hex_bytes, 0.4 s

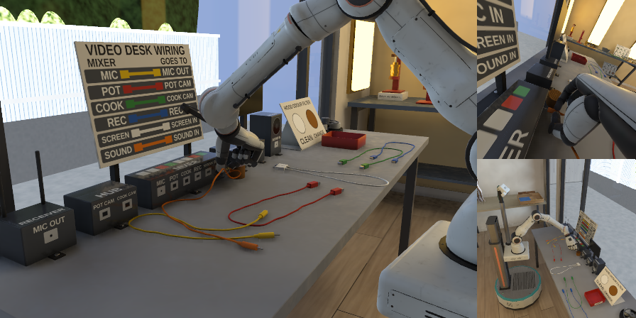R -27 341 1176, -17 94 30, 60 -14 79, 0, tips 24 52 154, 26 77 156, 9 64 89, -14 61 80, -31 59 72. Base. Camera 372, 0 25 97, 100 0 0

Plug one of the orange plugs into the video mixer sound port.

83F7F880D800800800FFF800800800800800800800800800800800800800800800800800800
